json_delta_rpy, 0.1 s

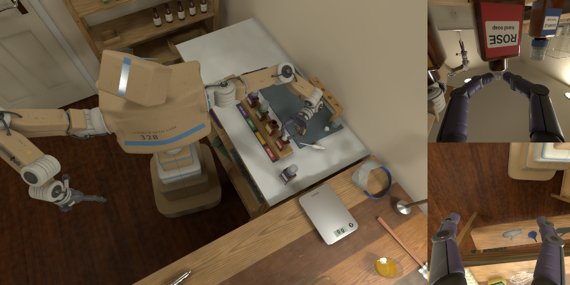R 301 -362 185, 0 0 -100, 0 100 0, 126, tips 0 -74 146, 0 74 147. L 201 543 145, 55 -83 5, 83 55 -1, 14, tips 0 15 145, 0 -16 146. Base. Camera 617 96 1145, -42 10 -90, 25 97 -1

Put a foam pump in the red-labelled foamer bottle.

{"left": {"position": {"x": 2.4, "y": 11.2, "z": -1.1}, "rotation": {"roll": 0.3, "pitch": 3.1, "yaw": 0.0}, "grip": 0.29, "thumb": {"thumb_x": 0.0, "thumb_y": -0.5, "thumb_z": 0.9}, "index": {"index_x": 0.0, "index_y": 1.9, "index_z": 0.8}}}
